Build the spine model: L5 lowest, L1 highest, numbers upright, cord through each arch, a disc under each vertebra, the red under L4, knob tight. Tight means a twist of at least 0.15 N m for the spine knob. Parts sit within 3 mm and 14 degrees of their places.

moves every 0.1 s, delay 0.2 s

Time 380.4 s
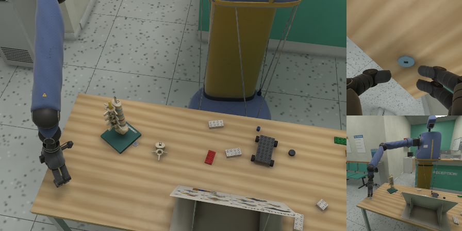C556 R375837412482597487561500421049t500463660i515535661m485535661e400684510

hold
R501499501
R502503501
R503507501
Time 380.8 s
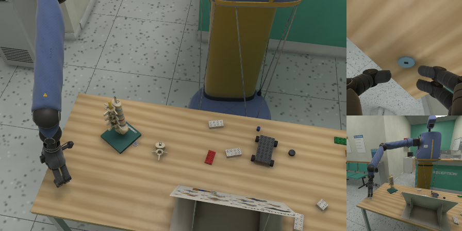C556 R375837413482597486562500421049t500463660i515535661m485535661e400685510

R503511501
R503514502
R502514501
R502512501
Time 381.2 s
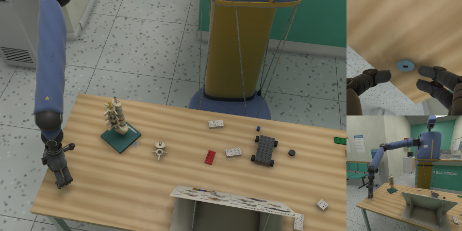C556 R376842413482597486561500421049t500463660i515535661m485535661e402687509

R502509501
R501506501t500504499i500496500m500495500
R501502501t500512499i500488500m500488500
R501500502i500488500
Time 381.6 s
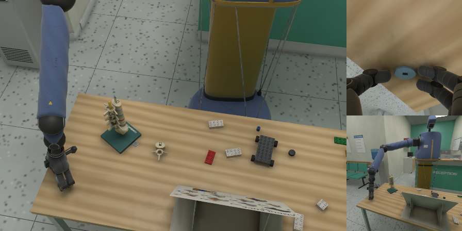C556 R376848412482597486561500421049t500464660i515535661m485535661e403691507

Rt500506500i500495500m500494500
Rt500499499m500499499
Rt500501498i500498499m500497498
Ri500497499
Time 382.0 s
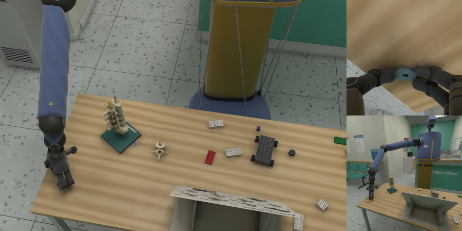C556 R376848413482597486561500421033t500472660i515527661m485527662e404692507

R501499501t500502499i500498499
R501494501e503499495
R502488502
R505476504500499500500m500498499
